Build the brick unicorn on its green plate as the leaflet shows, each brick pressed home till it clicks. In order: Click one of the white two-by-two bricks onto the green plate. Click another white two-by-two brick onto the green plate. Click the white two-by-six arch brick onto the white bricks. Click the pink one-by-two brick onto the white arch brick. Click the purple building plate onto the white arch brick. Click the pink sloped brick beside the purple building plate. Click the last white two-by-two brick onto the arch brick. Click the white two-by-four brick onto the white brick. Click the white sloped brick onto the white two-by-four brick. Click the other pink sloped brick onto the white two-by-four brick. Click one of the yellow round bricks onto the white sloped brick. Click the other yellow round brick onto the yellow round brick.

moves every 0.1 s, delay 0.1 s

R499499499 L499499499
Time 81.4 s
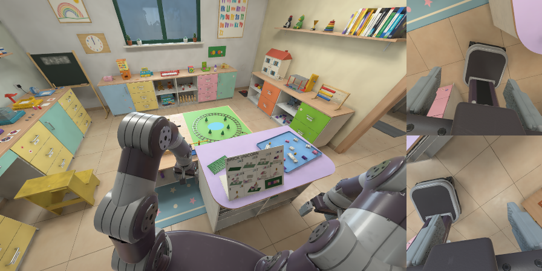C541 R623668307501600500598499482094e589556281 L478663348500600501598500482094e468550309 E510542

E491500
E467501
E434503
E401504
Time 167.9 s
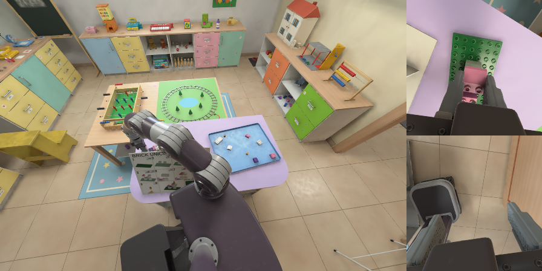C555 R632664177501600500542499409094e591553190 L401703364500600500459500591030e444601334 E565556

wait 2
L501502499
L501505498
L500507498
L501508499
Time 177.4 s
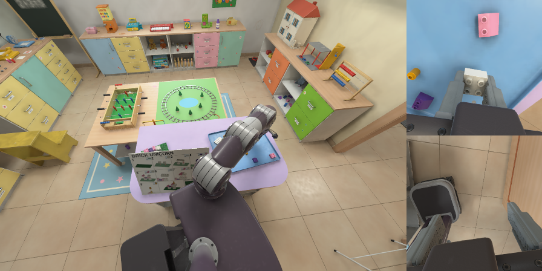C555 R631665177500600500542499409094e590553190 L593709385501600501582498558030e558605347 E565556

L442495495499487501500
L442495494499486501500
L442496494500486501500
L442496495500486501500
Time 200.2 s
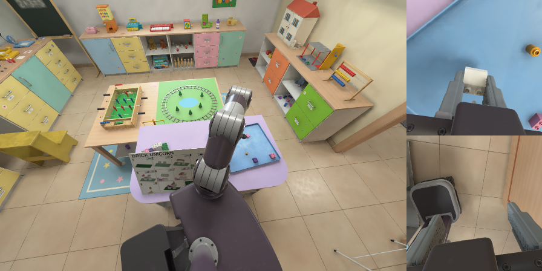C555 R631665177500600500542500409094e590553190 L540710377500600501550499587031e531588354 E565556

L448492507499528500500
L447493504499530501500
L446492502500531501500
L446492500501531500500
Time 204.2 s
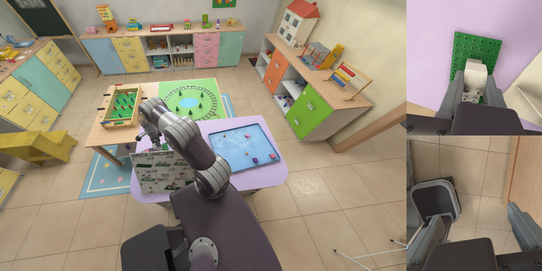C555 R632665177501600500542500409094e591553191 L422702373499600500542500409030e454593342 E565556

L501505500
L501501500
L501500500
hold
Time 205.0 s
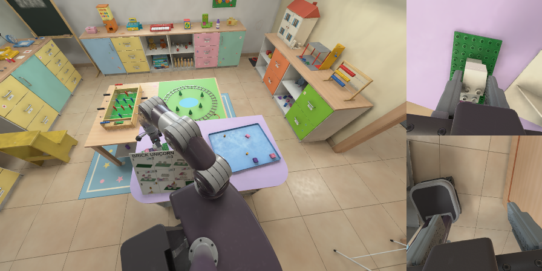C555 R632665177501600500542499409094e591553190 L423702373499600499541500409045e455592342 E565556

L500499500
L501497499
L501488500
L503479500
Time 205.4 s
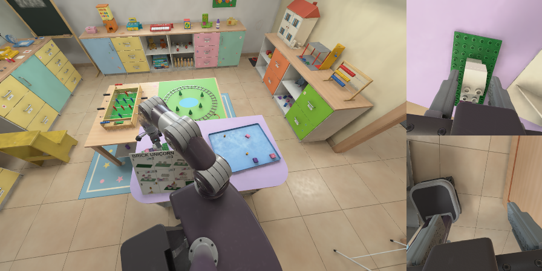C555 R632665177501600500542499409094e591553190 L423701373499600499541500409045e455592342 E565556

L512477502500500499500
L523481504
L536491506500499499500
L547499508500497499500
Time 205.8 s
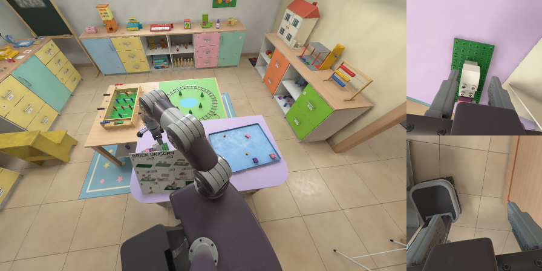C555 R632665177501600500542499409094e591553190 L429693374500600500541500409045e459584341 E565556

L552503509500496500500
L554504509500496500500
L554505508500496499500
L553505508500496499500
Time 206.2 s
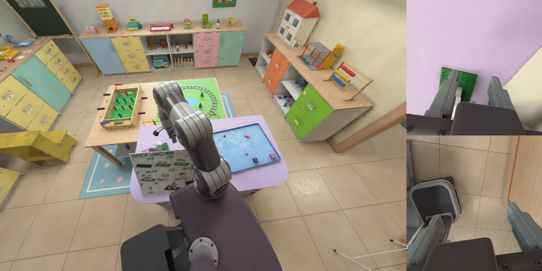C555 R632665177501600500542499409094e591553190 L452695378500600500546500411045e470579346 E565556

L553505509500496499500
L554506509500496499500
L554506509500495500500
L554505509500495500500
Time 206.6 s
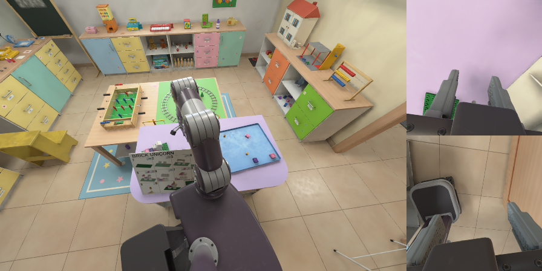C555 R632665177501600500542499409094e591553190 L475697382500600500552500415045e483579351 E565556

L553505509501496499500
L553506509501496499500
L553506509500496499500
L553505509500496499500
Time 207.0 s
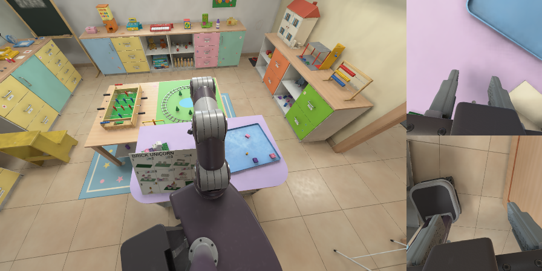C555 R632665177501600500542499409094e591553190 L498700386499600500558500418045e499580355 E565556

L553505510500496499500
L553506510500495499500
L553506510501495499500
L553505509501496499500
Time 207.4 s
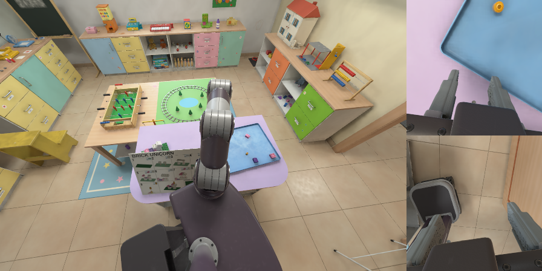C555 R632665177501600500542499409094e590553190 L521702390499600500563500422045e514584358 E565556

L553505509500496499500
L553506509500496499500
L552506510501496499500
L553505510501495499500
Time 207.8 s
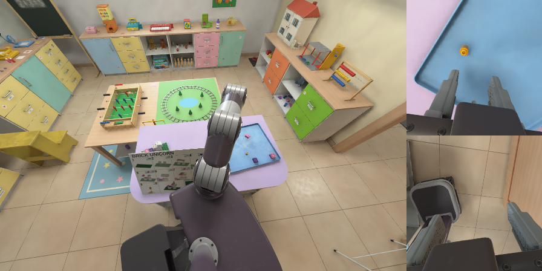C555 R631665177501600500542499409094e590553190 L544705394499600500568500426045e529590358 E565556

L553505510500495499500
L553506509500496499500
L553506510501496499500
L552506510501496498500
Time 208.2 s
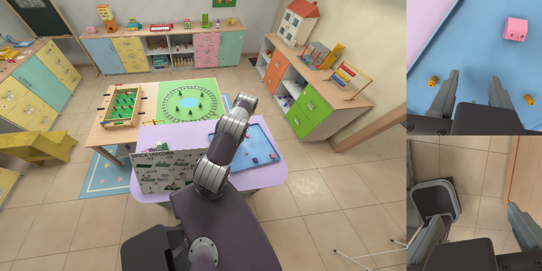C555 R631665177501600500542499409094e590553190 L567708398499600499573500431045e542599357 E565556

L548508509502498498500
L540511508502499498500
L524514505
L510516502
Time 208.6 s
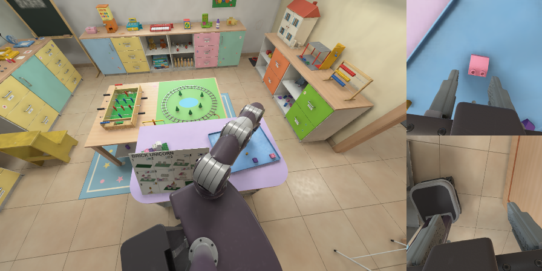C555 R631665177501600500542499409094e590553190 L586711402500600501575500434045e551615354 E565556

L502510500
L500503500
L500499500501500499500
hold
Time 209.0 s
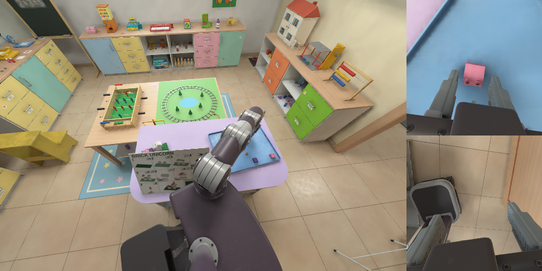C555 R631665177501600500542499409094e590553190 L587715402501600501575500434045e552622354 E565556

hold
hold
hold
L498499499
hold
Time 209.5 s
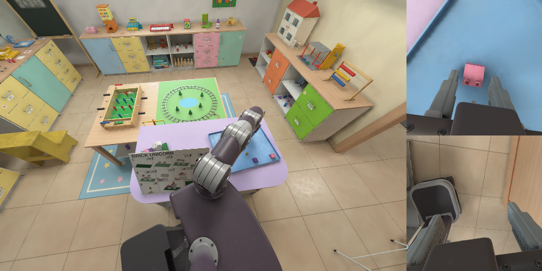C555 R631665177501600500542499409094e590553190 L588715402502600502575500434045e552621354 E565556

L498499499
hold
hold
hold
L500506500
